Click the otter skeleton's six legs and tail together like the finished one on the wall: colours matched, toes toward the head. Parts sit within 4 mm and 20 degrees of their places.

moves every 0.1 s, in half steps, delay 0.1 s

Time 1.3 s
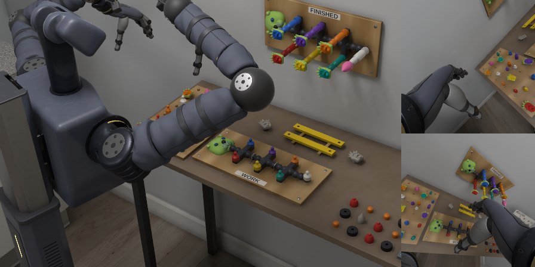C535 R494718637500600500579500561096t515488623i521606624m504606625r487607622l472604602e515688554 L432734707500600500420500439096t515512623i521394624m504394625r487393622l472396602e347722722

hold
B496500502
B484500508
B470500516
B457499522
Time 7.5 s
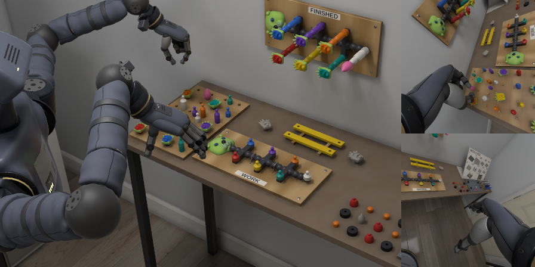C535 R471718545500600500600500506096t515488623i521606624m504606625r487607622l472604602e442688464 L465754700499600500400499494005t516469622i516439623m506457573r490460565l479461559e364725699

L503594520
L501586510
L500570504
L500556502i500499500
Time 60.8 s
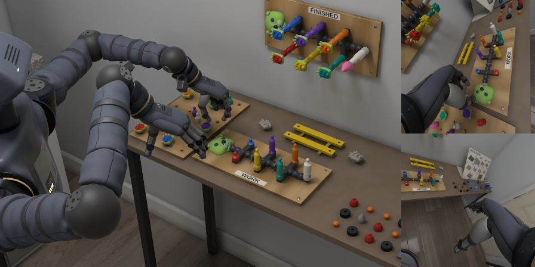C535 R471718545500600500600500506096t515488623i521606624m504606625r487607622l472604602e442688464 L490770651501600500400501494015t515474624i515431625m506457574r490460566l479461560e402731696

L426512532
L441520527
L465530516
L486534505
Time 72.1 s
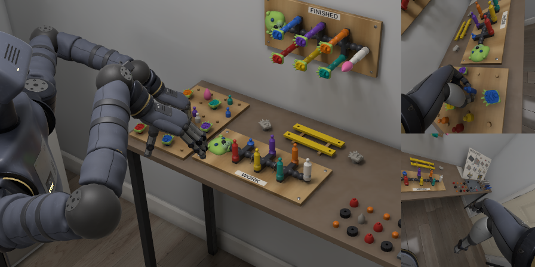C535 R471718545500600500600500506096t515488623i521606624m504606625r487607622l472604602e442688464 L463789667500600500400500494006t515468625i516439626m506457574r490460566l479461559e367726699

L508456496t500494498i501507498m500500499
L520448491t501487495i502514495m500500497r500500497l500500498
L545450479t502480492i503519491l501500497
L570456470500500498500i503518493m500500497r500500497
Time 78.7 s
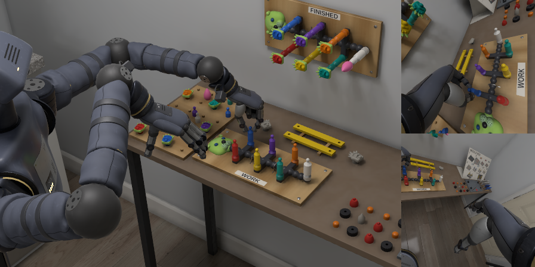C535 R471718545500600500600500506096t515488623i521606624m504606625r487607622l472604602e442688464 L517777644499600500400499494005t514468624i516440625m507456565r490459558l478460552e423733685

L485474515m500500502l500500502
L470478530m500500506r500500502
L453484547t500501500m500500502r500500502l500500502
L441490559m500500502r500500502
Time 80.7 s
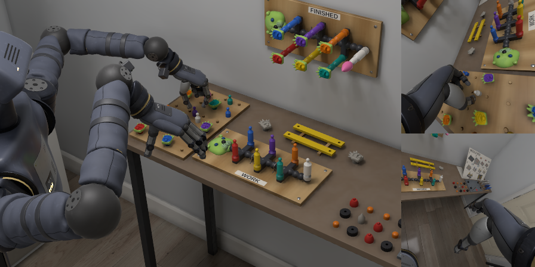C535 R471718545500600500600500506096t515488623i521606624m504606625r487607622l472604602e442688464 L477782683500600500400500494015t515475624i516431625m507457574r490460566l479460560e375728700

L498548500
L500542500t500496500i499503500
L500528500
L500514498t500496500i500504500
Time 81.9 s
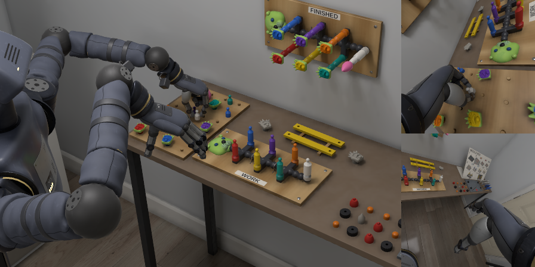C535 R471718545500600500600500506096t515488623i521606624m504606625r487607622l472604602e442688464 L477785683500600500400500494005t515468625i516439626m507457574r490460566l479460559e375728700

L515428475t501486495i502513495
L528424458t501485495i502514495m500500497r500500497
L541434442m500500497r500500497l501499498
Re500502500 L550448427t502486496m500500497l501499498e574500492
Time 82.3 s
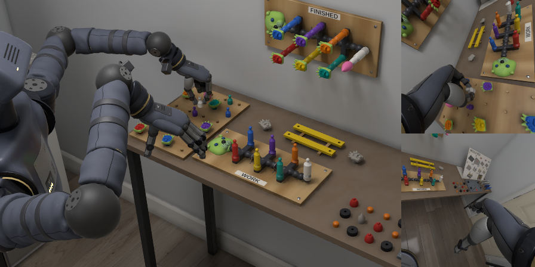C535 R471718545500600500600500506096t515488623i521606624m504606625r487607622l472604602e442688464 L483770674500600500400500494003t515466624i516440625m507456570r490460562l479460556e383729700

L556464419m500500497r500500497l501499498
L559476417m500500497r500500497l500500498
L561490416
L563498416500500498500m500500497r499499497l500500498
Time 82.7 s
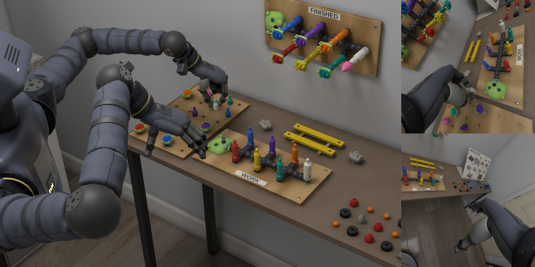C535 R471718545500600500600500506096t515488623i521606624m504606625r487607622l472604602e442688464 L496764656500600500400500494003t515466624i516440625m507456566r491460559l479460554e403729696

L566500418
L568500418
L570500420m500499498r500499499l500499499
L572502424
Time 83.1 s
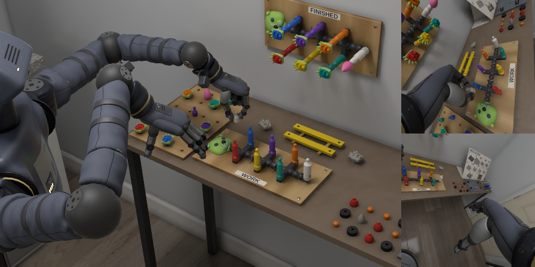C535 R471718545500600500600500506096t515488623i521606624m504606625r487607622l472604602e442688464 L511764638500600500400500494003t515466624i516440625m507456564r490459557l479459552e423729685

L574502428e579492438
L576500430r500498499l500500499
L578498430
L580502431
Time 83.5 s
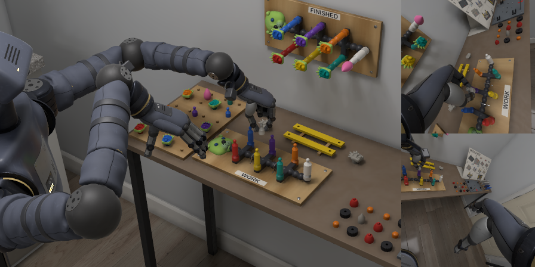C535 R471718545500600500600500506096t515488623i521606624m504606625r487607622l472604602e442688464 L526764625500600500400500494003t515466624i516440625m507455563r490458556l478458551e436728674

L583504435
L581504437
L573506444
L564508454500500496500
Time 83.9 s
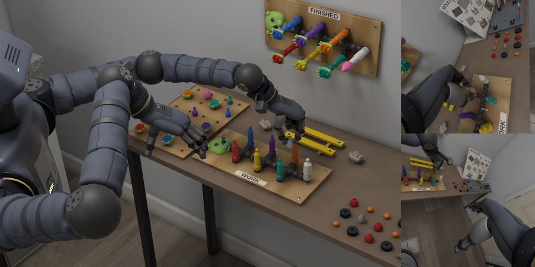C535 R471718545500600500600500506096t515488623i521606624m504606625r487607622l472604602e442688464 L545765609500600500400500494003t515466624i516440625m507455563r490457556l478459551e452728649

L544516469
L527522482
L514516493
hold
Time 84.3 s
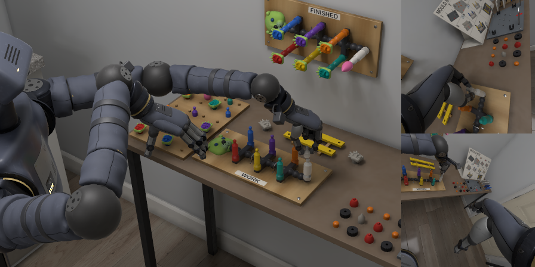C535 R471718545500600500600500506096t515488623i521606624m504606625r487607622l472604602e442688464 L552769604501600500400501494003t515466624i516440625m507455563r490457556l478459551e455729640

hold
hold
L500504504t502483495i502515495
L502508506t503483494i503516494
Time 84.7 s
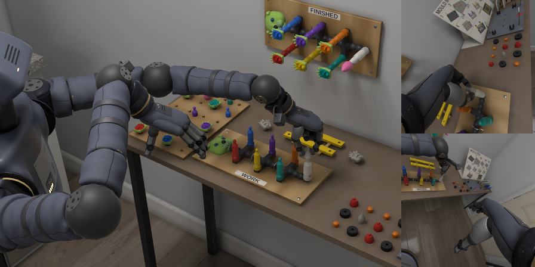C535 R471718545500600500600500506096t515488623i521606624m504606625r487607622l472604602e442688464 L552769604502600500400502494003t515466624i516440625m507455563r490457556l478459551e455730639

L502512504
L500514500t502488496i502513496
L500510500t500496499i500504499
L500506502t499501500i499499500
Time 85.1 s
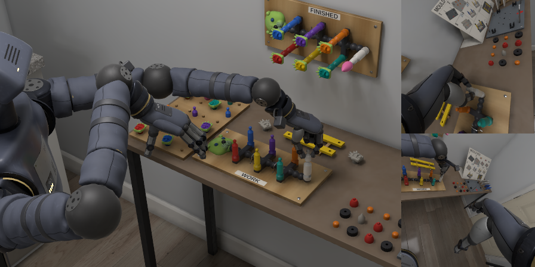C535 R471718545500600500600500506096t515488623i521606624m504606625r487607622l472604602e442688464 L553772604502600500400502494003t516466624i516440625m507455563r490457556l478459551e455731639

Lt499502500i499498500
L500502502t500503500i500497500
L500490500500500502500t500503500i500496500
L500478498500500504500t500499500i501505500m499501512r500503510l501502509
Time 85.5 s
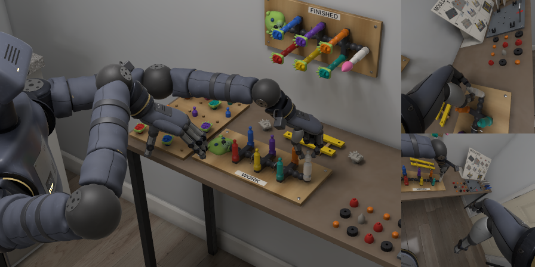C535 R471718545500600500600500506096t515488623i521606624m504606625r487607622l472604602e442688464 L553771605501600500400501494009t515470624i515437626m507455563r490457556l478459551e456731639

Lt500499500i501505500
L500492498i500506500r500502509
Lt499500500i500506500
L500500500i500506500
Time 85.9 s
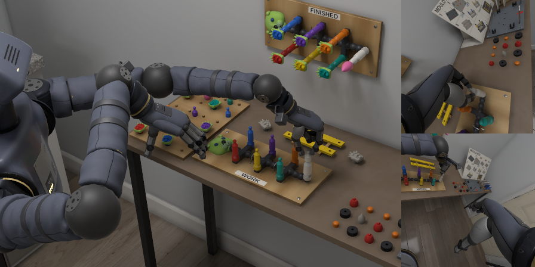C535 R471718545500600500600500506096t515488623i521606624m504606625r487607622l472604602e442688464 L553769604500600500400500494004t515469624i516442626m506456575r490460566l479461560e456729638

Li501507500
Lt500495499i501505498m500500499
Lt501492498i501508497m500500498r500500498l500500498
L500504500t501491498i501506497m500500497r500500497
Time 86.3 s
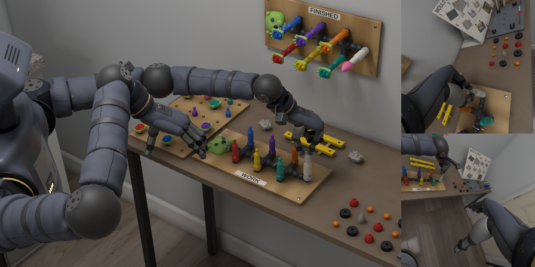C535 R471718545500600500600500506096t515488623i521606624m504606625r487607622l472604602e442688464 L553769604500600500400500494001t515468624i517448626m506456574r490460566l479461560e456729638

L500516502500500502500t501488497i501508497m500500497l500500497e498500500
L498528502t501487497i501508497m500500497r500500497
L498538504500500504500t502486496i502509496m500500497r500500497l500500498
L498544504500500506500t502486496i502510496m500500497r500500497l501499498
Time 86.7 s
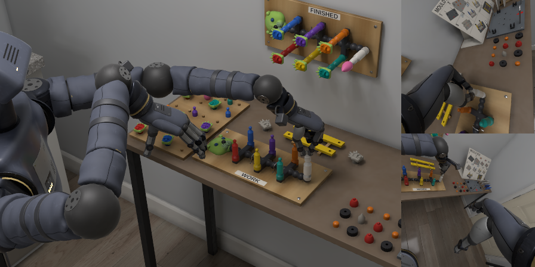C535 R470718545500600500600500506096t515488623i521606624m504606625r487607622l472604602e442688464 L553770604501600500400501494000t514467624i517449625m506456570r490460562l479460557e456729638

L498546504
Lt501486497i501511496m500500497r500499498l500499498
L496542504t501488498i501508497m500500499
hold
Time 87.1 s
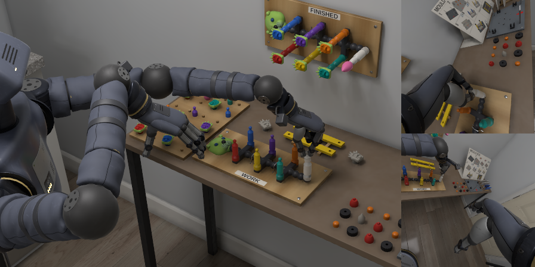C535 R470718545500600500600500506096t515488623i521606624m504606625r487607622l472604602e442688464 L553770604500600500400500494000t514467625i517450625m506456567r490459560l479459554e456729637

L496540504m500500501r499500501l500501501
L498526502502500504500
L502514500502500502500
L502512500
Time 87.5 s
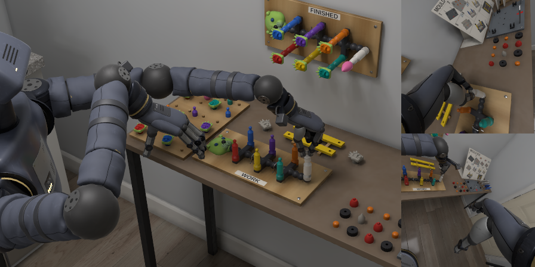C535 R470718545500600500600500506096t515488623i521606624m504606625r487607622l472604602e442688464 L553770604500600500400500494000t514467625i517450625m506456568r490459560l478460555e456729637

hold
L498512500t502487496i501509497
Lt503486496i502510496l501499499
Lt503485495i502512495m500500499r500499499
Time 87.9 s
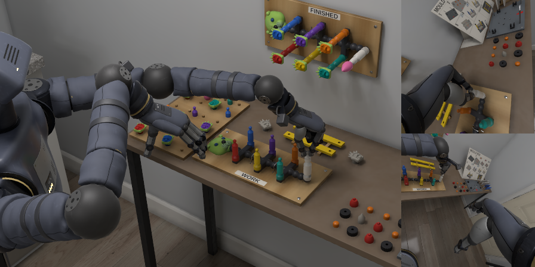C535 R471718545500600500600500506096t515488623i521606624m504606625r487607622l472604602e442688464 L554770604500600500400500494000t513466625i517450625m506456568r490459560l478460555e456729636

L498508500
L498504500500500500500t502489497i502512496l500500499
Lt501497500i501504499l500501500
L500502500t500501500i500499500m500500501r500501501
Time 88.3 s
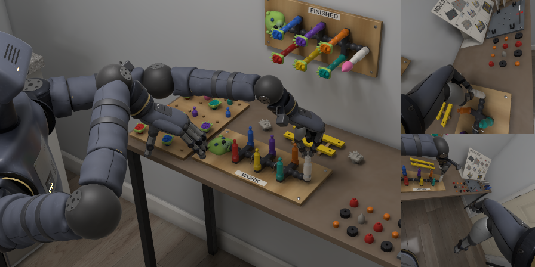C535 R471718545500600500600500506096t515488623i521606624m504606625r487607622l472604602e442688464 L553770604500600500400500494000t513466625i517448626m506456567r490459560l478459554e456729637

L500500500t500502500i500498500l500500501
Lt500503500i499497500
L498500500t500504500i499495500
L498496500t501511499i498481499m500500503r500500502l500500502
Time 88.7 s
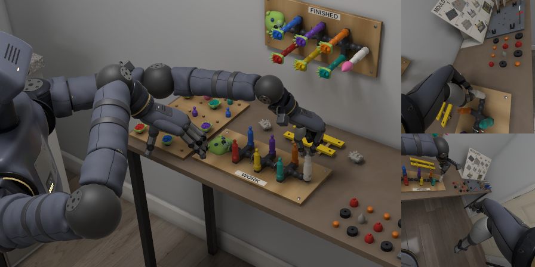C535 R471718545500600500600500506096t515488623i521606624m504606625r487607622l472604602e442688464 L554769604500600500400500494002t513469625i516447626m506456568r490459561l478460555e456729637

L498486502t502508499i498476498m500500505l501501503
L496478502t502504499i499481497m500500502r500501503
L479476511500494500500t501499500i500495499m500500502r500500502l501501503
L455480523500488500500i500504501m500500502r500500502
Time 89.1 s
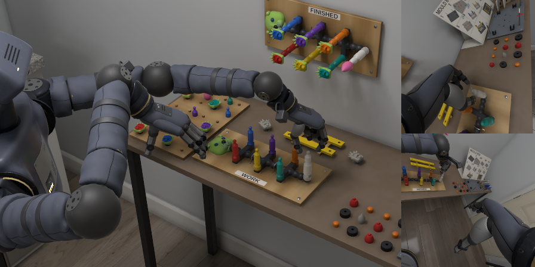C535 R471718545500600500600500506096t515488623i521606624m504606625r487607622l472604602e442688464 L552766604500600500400500494020t515476624i515426624m506456571r490460563l479461558e456728637

L434486532500484500500r500500502e471494582
L420490539500480500500m500500502r500500502e467492584
L414494543500478500500i500502500e461496582
L410496547500480502500e456500579
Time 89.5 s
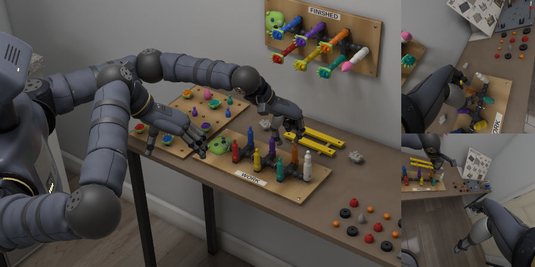C535 R471718545500600500600500506096t515488623i521606624m504606625r487607622l472604602e442688464 L535763613501600501402501478016t515475624i515431625m506457574r490460566l479461559e448726658

L411498549500480502500e450500575
L413500553500478502500e452502567
L415500557500478502500e447502563
L419498561498478502500e445500559
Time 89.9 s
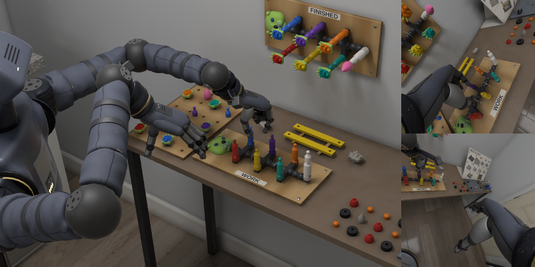C535 R471718545500600500600500506096t515488623i521606624m504606625r487607622l472604602e442687464 L516763624501600500407501463016t515475624i515431625m506457574r490460566l479461559e436727673

L424500566500478502500e443502555
L428500572500478502500e437496554
L436500580500478502500
L445500585500480502500
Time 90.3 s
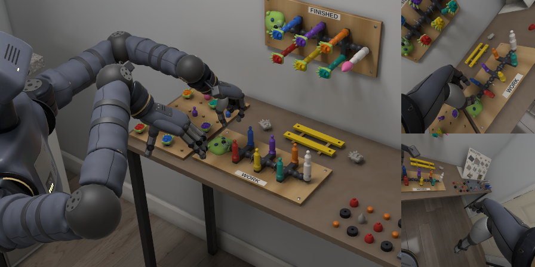C535 R471718545500600500600500506096t515488623i521606624m504606625r487607622l472604602e442688464 L502763638501600500414501450016t515475624i515431625m506457574r490460566l479461559e426727683

L457500591500480502500
L469500596500478502500
L486500599500478502500
L498502600500478502500
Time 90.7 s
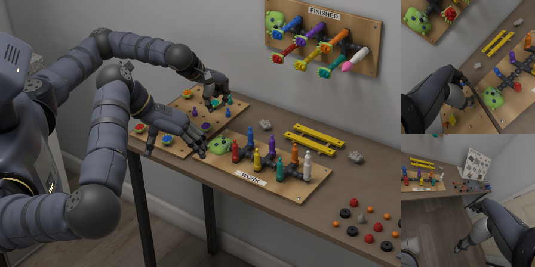C535 R471718545500600500600500506096t515488623i521606624m504606625r487607622l472604602e442688464 L493763658500600500423500436016t515475624i515431625m506457574r490460566l479461559e412727692

L506504600500478500500e470496510
L514506599502480500500
L520510599502480500500
L523516597500478500500
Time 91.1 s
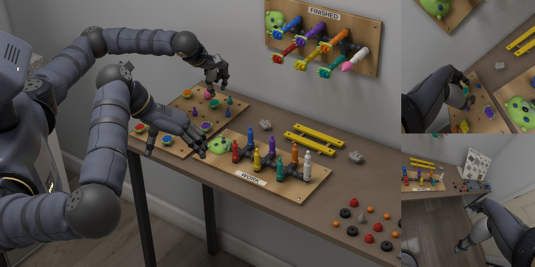C535 R471718545500600500600500506096t515488623i521606624m504606625r487607622l472604602e442688464 L495764680500600500434500425016t515475624i515431625m506457574r490460566l479461559e405727695

L527522595500478500500
L529530589502478498500
L524540571502480498500
L517548553502484500500
